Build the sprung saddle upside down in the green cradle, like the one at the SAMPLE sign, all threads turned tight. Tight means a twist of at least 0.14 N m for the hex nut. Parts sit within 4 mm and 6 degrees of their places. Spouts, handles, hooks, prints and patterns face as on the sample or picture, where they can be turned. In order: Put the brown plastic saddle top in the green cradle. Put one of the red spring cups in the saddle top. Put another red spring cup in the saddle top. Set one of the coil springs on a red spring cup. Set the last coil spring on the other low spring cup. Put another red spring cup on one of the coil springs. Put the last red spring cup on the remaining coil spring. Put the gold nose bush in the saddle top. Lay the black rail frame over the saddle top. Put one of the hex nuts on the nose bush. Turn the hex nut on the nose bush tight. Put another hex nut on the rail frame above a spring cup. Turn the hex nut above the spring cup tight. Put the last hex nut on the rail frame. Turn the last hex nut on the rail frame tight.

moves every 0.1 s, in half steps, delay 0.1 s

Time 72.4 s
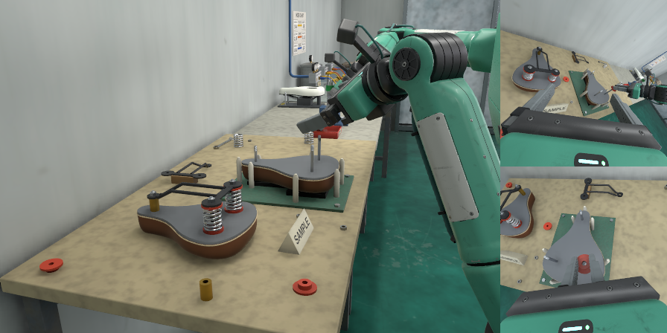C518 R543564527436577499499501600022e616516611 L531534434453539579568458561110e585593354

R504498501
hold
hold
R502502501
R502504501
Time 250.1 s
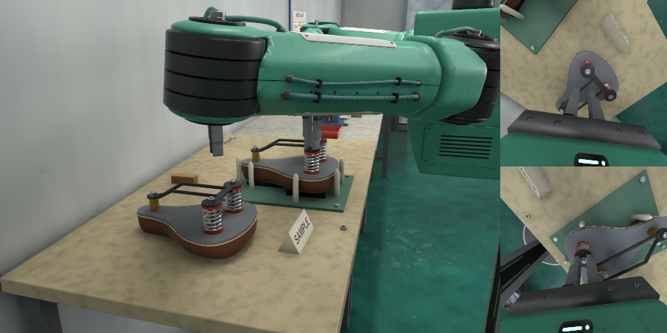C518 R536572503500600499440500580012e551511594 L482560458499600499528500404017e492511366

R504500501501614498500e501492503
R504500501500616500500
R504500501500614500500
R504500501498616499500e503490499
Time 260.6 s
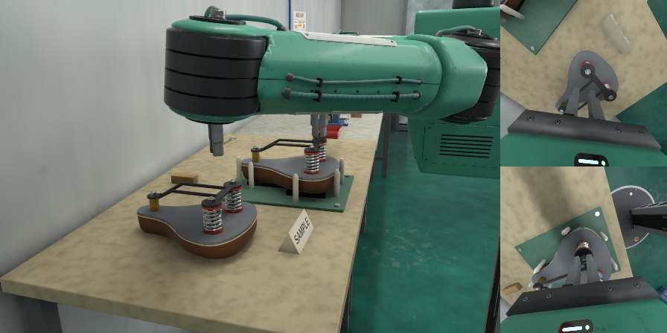C518 R544571526501600500584499446012e574519614 L482560458499600499528500404017e492511366

hold
hold
R502502501500530500500
R502502501500564500500
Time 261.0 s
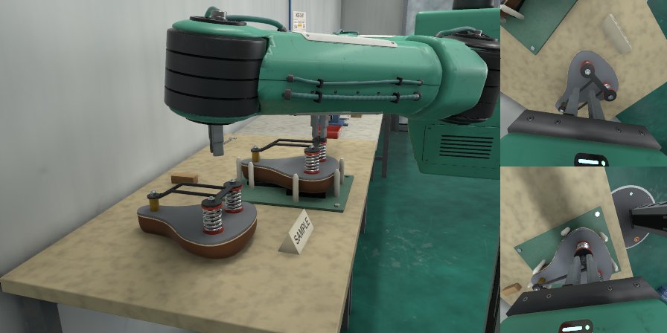C518 R545571526500600499583499445012e574519614 L482560458499600499528500404017e492511366

R502502501500592500500
R502502501500606500500e499496497
R502502501500612500500
R503502499500614500500e499494497
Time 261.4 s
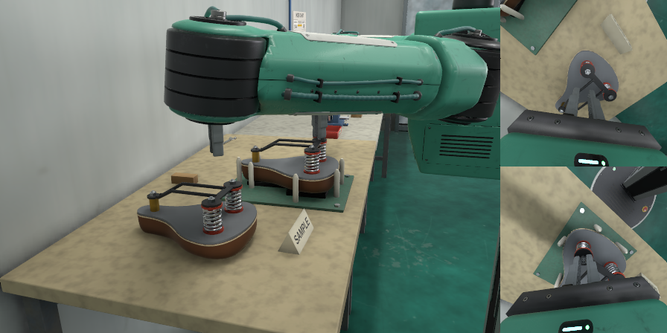C518 R544571527500600499530499405012e574519614 L482560458499600499528500404017e492510366

R503502499500616500500
R503500499500614500500
R503502499500614500500e500494500
R502502501500614500500
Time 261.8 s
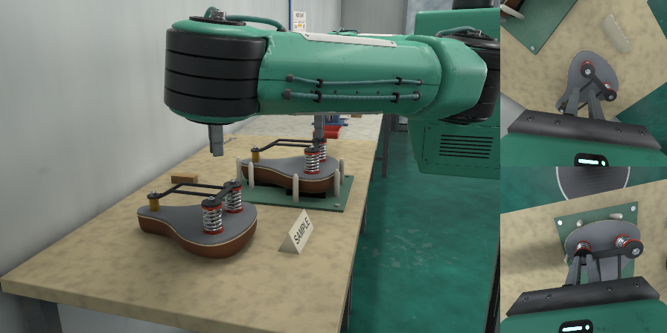C518 R544571527500600500458500409012e574518614 L482560458499600499528500404017e492511366

R503500499500614500500
R503500499500614500500e500496500
R502500501500614500500
R502500501500614500500
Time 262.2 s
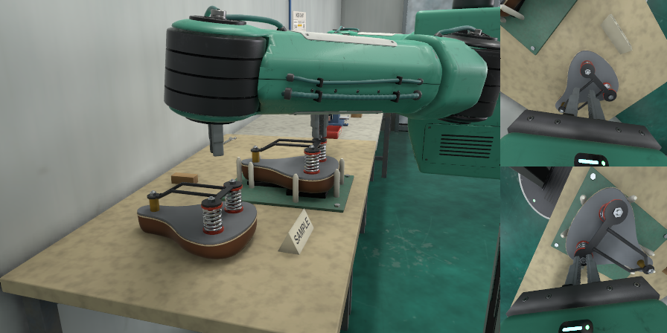C518 R545571527501600499402500481012e574516614 L482560458499600499528500404017e492510366

R500500500500614500500e502490501
R500500500500616500500
R500500500502614501500
R500500500502614501500
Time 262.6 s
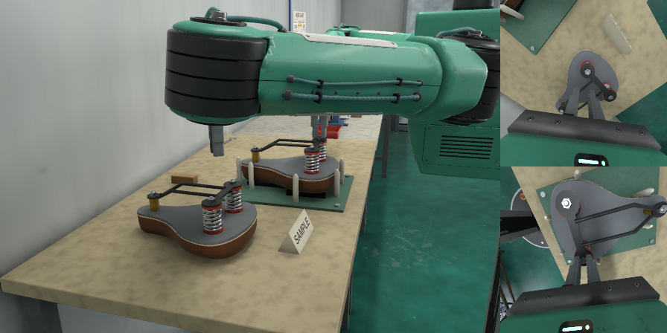C518 R545571527501600499414501551012e574515614 L482560458499600499528500404017e492511366

R500500500500614500500e500496500
R500500500500614500500
R500500500502614501500e498492499
R500500500502614501500
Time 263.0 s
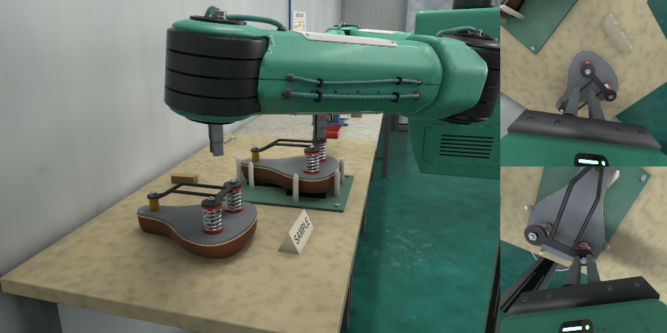C518 R545571527501600499490501599012e574513614 L482560458499600499528500404017e492510366

R500500500502616501500e500488500
R500500500499616502500
R500500500501614503500
R500500500502612501500
